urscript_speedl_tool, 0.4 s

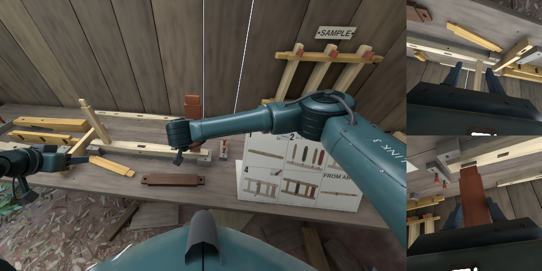R -37 384 423, 9 67 74, -99 0 12, 55. L -422 396 311, 5 74 67, -100 -1 9, 54. Base. Head 0 43. Camera 575, 0 68 73, 100 0 0

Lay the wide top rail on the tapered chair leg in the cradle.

speedl(in_tool([0.023, 0.006, 0.011, 0.00, 0.00, 0.00]), a=5) # right
rq_move(150) # right
speedl(in_tool([0.000, 0.000, 0.000, 0.00, 0.00, 0.00]), a=5) # left
rq_move(130) # left
set_base([0.000, 0.000, 0.000])
set_head([0.00, 0.00])
